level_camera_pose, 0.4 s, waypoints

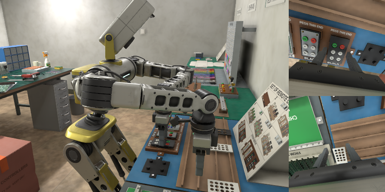R 165 415 591, 0 100 0, 23 0 97, 56. L 75 458 839, 0 100 0, -26 0 -97, 62. Base. Camera 1300, 0 30 95, 100 1 0
R541604398500600500523500597056 L519615460500600500474500403062 B500500500

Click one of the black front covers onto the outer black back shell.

L519615460500600500474500403045
